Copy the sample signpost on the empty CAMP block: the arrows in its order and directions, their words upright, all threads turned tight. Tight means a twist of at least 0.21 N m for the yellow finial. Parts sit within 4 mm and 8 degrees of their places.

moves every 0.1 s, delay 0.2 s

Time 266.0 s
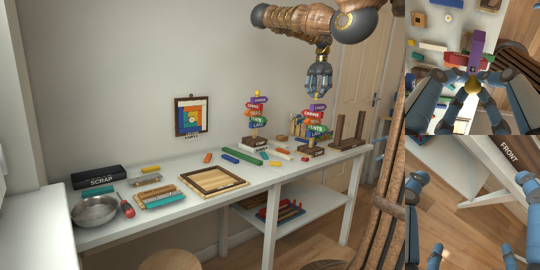C515 R780621583467577554587501550195t500390679i609500679m500609679r391500679e723573479 L667532590500600500600500499027t500524678i523500679m500477678r476500679e573440549

L501509500
L500508499
L499504500501504500500e499501500
L499500500501508500500
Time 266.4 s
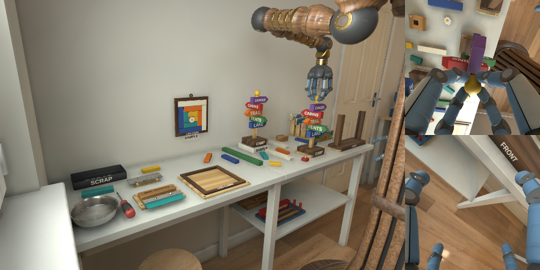C515 R779621583467577554587501550195t500390679i609500679m500609679r391500679e722573479 L668538591501600500600499499027t500524678i523500679m500477678r476500679e575443551

L500500500500514500500
L501500499500519500500
L501500498500525500500e501504501
L500500497500531500500
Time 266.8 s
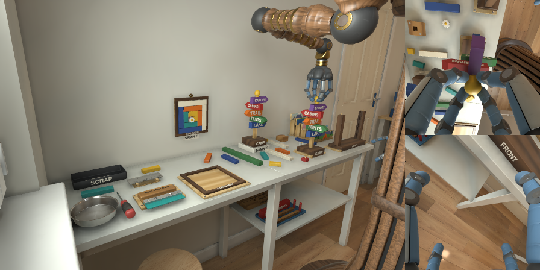C515 R780621583467577554587501550195t500390679i609500679m500609679r391500679e722573479 L669538592501600501598499483027t500524678i523500679m500477678r476501678e575444551

L499500497500537500500i488501494m501510495r511499495e498506500
L498500497500541500500
L497500498500544500500e498506500
L497500499500546500500
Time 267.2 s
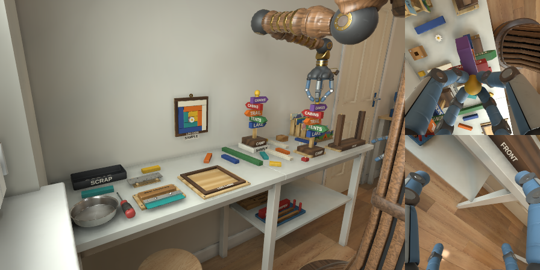C515 R779621583467577554587501550195t500390679i609500679m500609679r391500679e722573479 L669538591501600500578499438027t500524678i523500679m500477678r476501678e574446551

L498500500500546500500e500506501
L499500500500546500500
L499500500500546500500e500506501
L500500500501545500500
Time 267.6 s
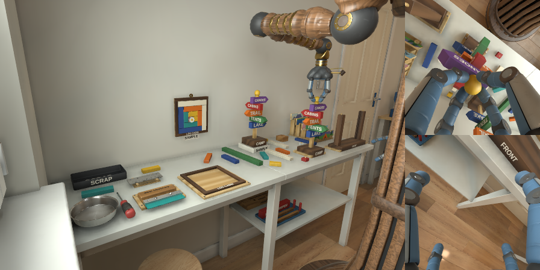C515 R779621583467577554587501550195t500390679i609500679m500609679r391500679e723573479 L668538592501600499521499402027t500524678i523500679m500477678r476500678e574449551

L502500500501545500500e503505502
L503500499501545500500
L502500498501545500500e501504501
L501500496500546500500
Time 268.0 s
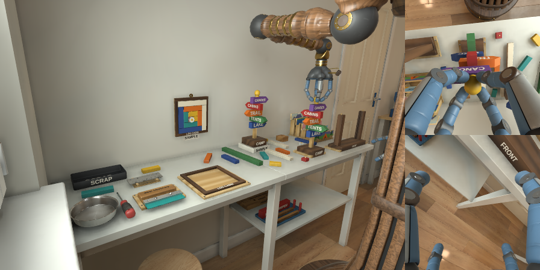C515 R779621583467577554587501550195t500390679i609500679m500609679r391500679e723573479 L669538592501600499461500408027t500524678i523500679m500477678r476500678e574450551

L500500495500546500500e499503500
L499500495501545500500e500501500
L497500496501545500500e497504499
L496500498501545500500e497505499
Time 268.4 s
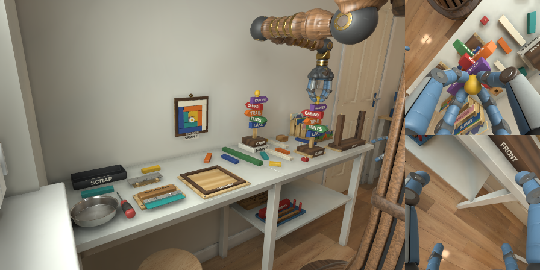C515 R779621583467577554587501550195t500390679i609500679m500609679r391500679e723573479 L669538591500600499411500454027t500524678i523500679m500477678r476500678e574452552

L496500500500545500500e497505499
L497500501500546500500e500503500
L499500501500546500500
L501500501500545500500e503505502
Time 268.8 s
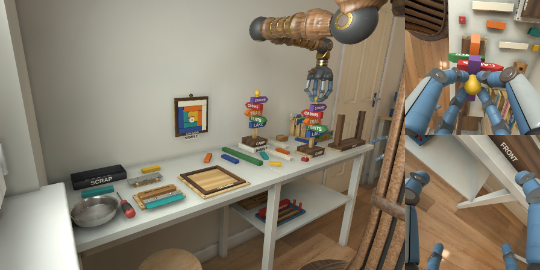C515 R779621583467577554587501550195t500390679i609500679m500609679r391500679e722573479 L668538591500600500402500521027t500524678i523500679m500477678r476500678e573453551

L502500499500545500500
L501500497501545500500e502502501
L500500497501546500500
L499500498500546500500e500502500
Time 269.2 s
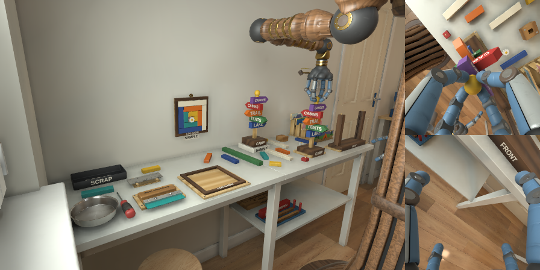C515 R780621583467577554587501550195t500390679i609500679m500609679r391500679e722573479 L669538592500600500445500584027t500524678i523500679m500477678r476500678e573455551

L499500498500545500500
L500500499500545500500e499504500
L500500499500545500500m501509496
L499500498500545500500e500501500
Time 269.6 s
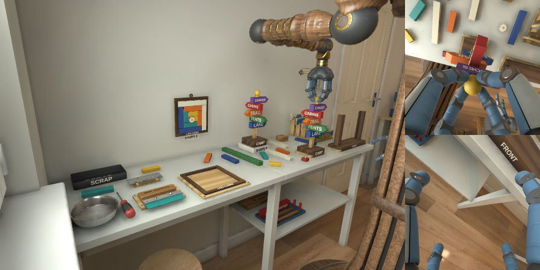C515 R779621583467577554587501550195t500390679i609500679m500609679r391500679e723573479 L669538591500600500503500600027t500524678i523500679m500477678r476500678e573456551

L499500498500545500500
L499500498500544500500e500502500
L499500498500530500500
L499500498500512500500
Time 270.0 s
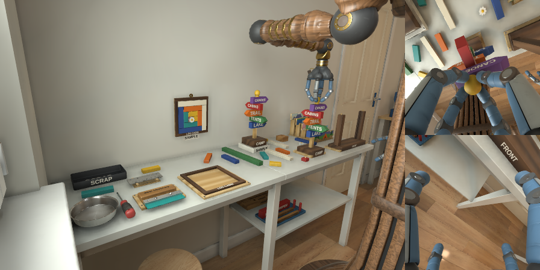C515 R779621583467577554587501550195t500390679i609500679m500609679r391500679e723573479 L669538591500600500572500570027t500524678i523500679m500477679r476500678e573456551

hold
hold
L500500499500498500500t500495498i493501497m500506498r506500498
L500500499500493500500t500499500i499500500m500501500r501500500
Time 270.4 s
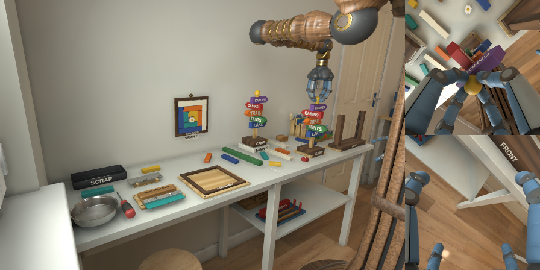C515 R779621583467577554587501550195t500390679i609500679m500609679r391500679e722573479 L669538591500600500584500555027t500524678i523500679m500477679r476500678e573457551

L499500498500477500500t500501500i501500500m500499500r499500500
L499501498500460500500t500502500i501500500m500499500r499500500e500498500
L499501499500453500500t500502499i502500499m499498499r498501499
L500499499500452500500t500503499i502500499m499498499r498501499e500498500
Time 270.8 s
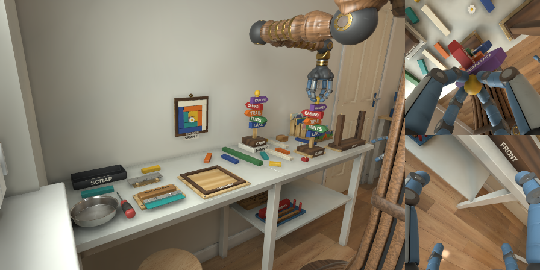C515 R780621583467577554587501550195t500390679i609500679m500609679r391500679e723573479 L669538591500600500574500567029t500524679i524501679m501476679r475500679e573457551

L500499498501452500500t500505500i506499500m500494500r495500500
L500499498501452500500e500499500
L499499498500452500500
L499499499500452500500e500498500
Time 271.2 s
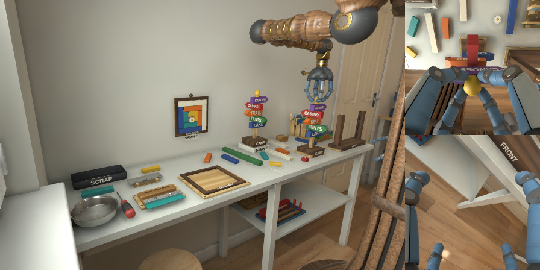C515 R779621583467577554587501550195t500390679i609500679m500609679r391500679e722573479 L669539591500600500501500600038t500529678i528500679m500472679r472500678e573456552

L499499499500452500500e501494500
L500499499500452500500
L500499498500452500500e500500500
L499499498500453500500
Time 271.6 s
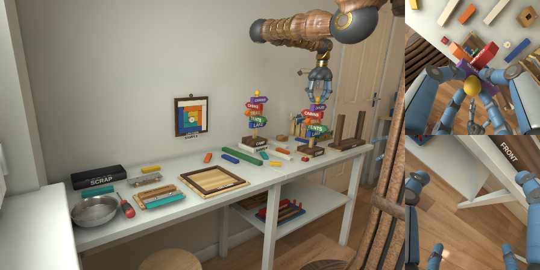C515 R779621583467577554587501550195t500390679i609500679m500609679r391500679e722573479 L669539591500600500441500581042t500531679i530500679m500469679r469500679e573454551

L499499499501453500500e501495500
L499499499501452500500
L500499498500452500500e500498500
L500500498500452500500
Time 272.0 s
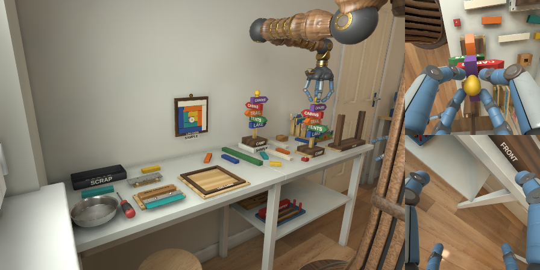C515 R779621583467577554587501550195t500390679i609500679m500609679r391500679e722573479 L669539592500600500401500512042t500531679i531500679m500469679r469500679e574453551

L499499499500452500500e501496500
L499499499500452500500
L499499498500453500500e501496500
L500499498500453499500
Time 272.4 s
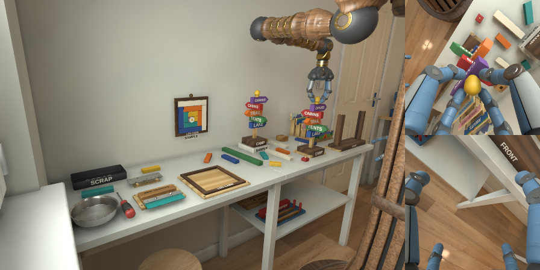C515 R779621583467577554587501550195t500390679i609500679m500609679r391500679e722573479 L669539591500600500413500450042t500531679i531500679m500469679r469500679e574452552

L500499498501452500500e500498500
L499499498500452500500e501496500
L499499499500452500500
L499500499500452500500e501496500
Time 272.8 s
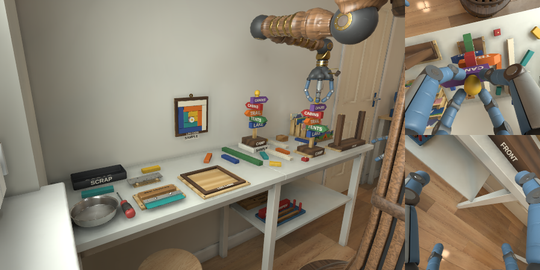C515 R779621583467577554587501550195t500390679i609500679m500609679r391500679e722573479 L669539591499600500477500403042t500531679i531500679m500469679r469500679e574450551

L500499498501453500500
L500499498501453500500e502494500
L499499498500452499500
L499499499500452499500e499497499
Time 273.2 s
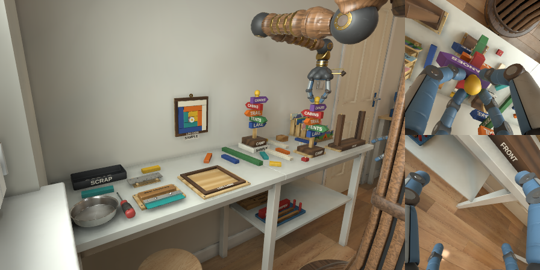C515 R780621583467577554587501550195t500390679i609500679m500609679r391500679e722573479 L669539591499600500540500408042t500531679i531500679m500469679r469500679e575448552

L499499499501452500500
L500499498501456500500e502494500
L500499498500473500500
L499499499500491500500
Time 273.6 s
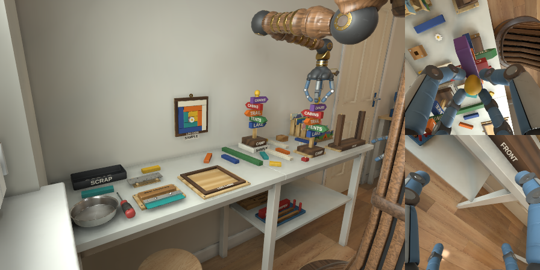C515 R779621583467577554587501550195t500390679i609500679m500609679r391500679e722573479 L669539592500600500591500458042t500531679i531500679m500469679r469500679e575446551

hold
L499499498500500500500
hold
Lt500498500i497500500m500503500r503500500
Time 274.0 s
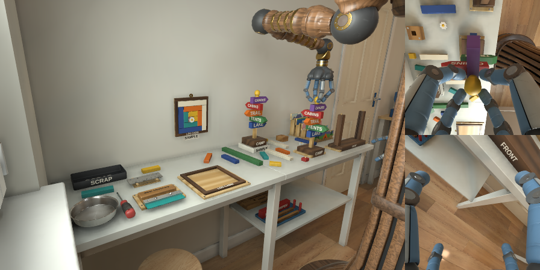C515 R779621583467577554587501550195t500390679i609500679m500609679r391500679e722573479 L669539591500600500598500482042t500531679i531500679m500469679r469500679e575445551

L500500498500502500500t500495500i494500500m500505500r505500500
L500500498500504500500m500505500r505500500
L499499499500505500500t500495500i494500500m500506500r505500500
L499499499500505500500t500495500i494500500m500506500r505500500
L499499498500507500500t500495500i494500500m500506500r506500500
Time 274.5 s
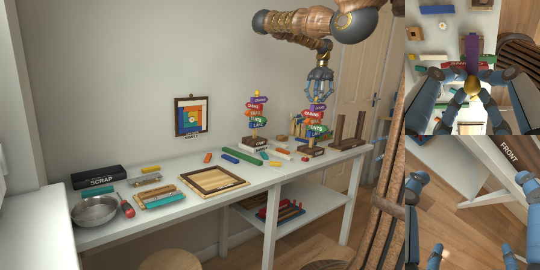C515 R780621583467577554587501550195t500390679i609500679m500609679r391500679e722573479 L669539591500600500598500479034t500527679i526500679m500473679r473500679e576445551

L500499498501513500500t500499499i496500498m500503498r503500498
L500500499500527500500t500496497i492501495m500508495r508500495e499503500
L499500499500540500500t500493495i487501492m500513492r513500492
L499499499500546500500t500492496r514499493e498506500
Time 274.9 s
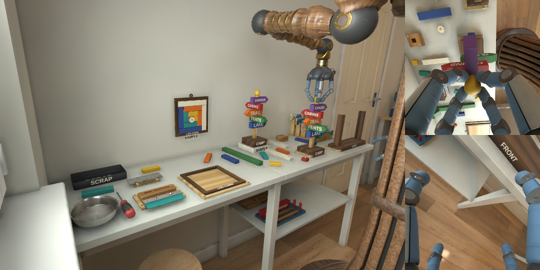C515 R779621583467577554587501550195t500390679i609500679m500609679r391500679e722573479 L669538591500600500594500466028t500524680i523499680m500476680r475500680e575446551

L499499498500547500500r513499494
L500499498500547500500e498505500
L500499498500547500500
L499499499500547500500e501504501
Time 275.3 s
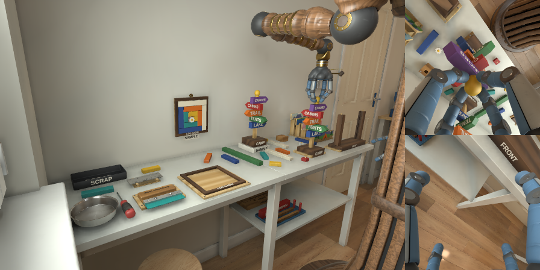C515 R779621583467577554587501550195t500390679i609500679m500609679r391500679e722573479 L669539591500600500546500411027t500524678i522500679m500477678r476501679e575449551

L499499499500547500500
L499499499500547500500e499504500
L499499498500547500500
L500499498500547500500e501505501
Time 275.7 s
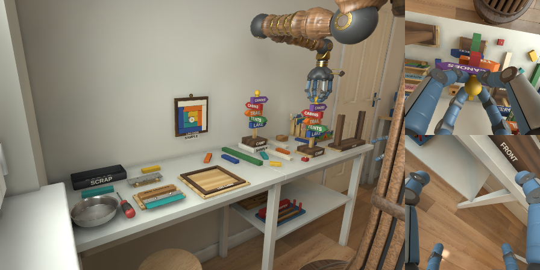C515 R780621583467577554587501550195t500390679i609500679m500609679r391500679e722573479 L669539591500600500477500403027t500524678i522500679m500477678r476501679e574450551

L500499498500547500500
L499499499500547500500e502502501
L499499499500547500500
L500499498500547500500e501505501
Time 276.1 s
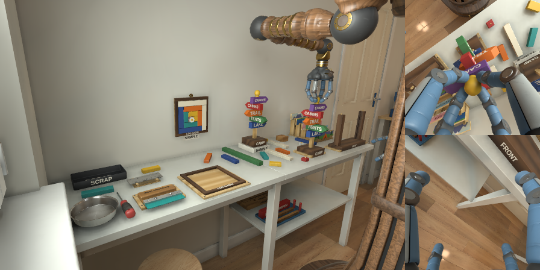C515 R779621583467577554587501550195t500390679i609500679m500609679r391500679e722573479 L669539591500600500424500435027t500524678i522500679m500477678r476501679e574452551

L500499498500547500500i488501494m501511495r513498494
L499499498500547500500e500501500
L499499498500547500500
L499499498500548500500e499504500
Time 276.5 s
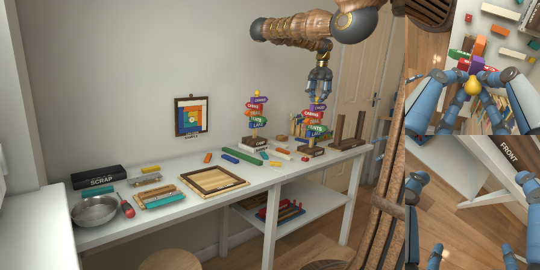C515 R780621583467577554587501550195t500390679i609500679m500609679r391500679e722573479 L669539591500600500401500510027t500524678i522500679m500477678r476500679e574454551

L499499499500548500500
L499499499501547500500e500501500
L500499498500547500500
L500499498500547500500e502502501
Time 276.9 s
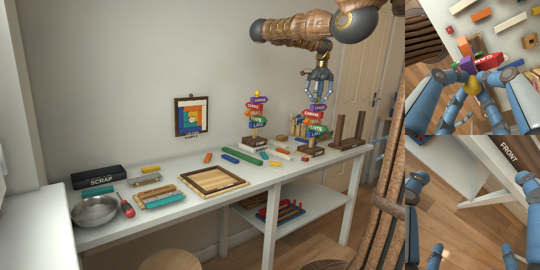C515 R780621583467577554587501550195t500390679i609500679m500609679r391500679e722573479 L669539591500600500432500574027t500523678i523500679m500477679r476500679e573455551

L500499499500547500500
L499499499500547500500e500501500
L499499498500547500500
L499499498500547500500e499504500
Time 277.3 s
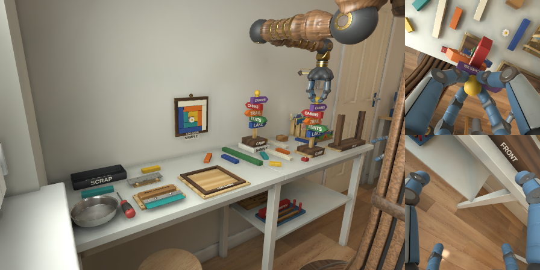C515 R779621583467577554587501550195t500390679i609500679m500609679r391500679e722573479 L669539591500600500488500599027t500523678i523500679m500477679r476500679e574456552

L500499498500547500500e499503500
L500499499500547500500
L499499498500544500500e500502500
L499499498500527500500
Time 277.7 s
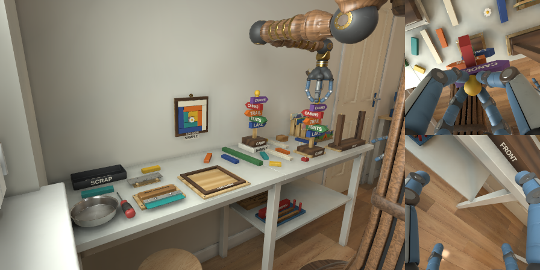C515 R780621583467577554587501550195t500390679i609500679m500609679r391500679e722572479 L669539591500600500564501577027t500523678i523500679m500477679r476500679e574457552

L499499499500509500500
hold
hold
L500499498501498499500t500494497i490501495m500509495r510500495
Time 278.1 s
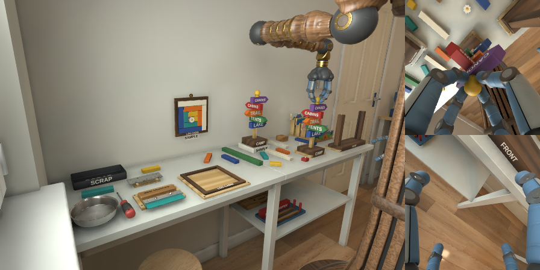C515 R779621583467577554587501550195t500390679i609500679m500609679r391500679e722573479 L669539592499600500585501552027t500523678i523500679m501477679r476500679e574457552

L500499498501494499500t500498499i497500499m500503499r503500499
L499499498500478500500t500501500i501500500m500499500r499500500e500499500
L499499498500462500500t500501500i501500500m500499500
L499500499500455500500t500502500i502500500m499498500r498500500e500499500
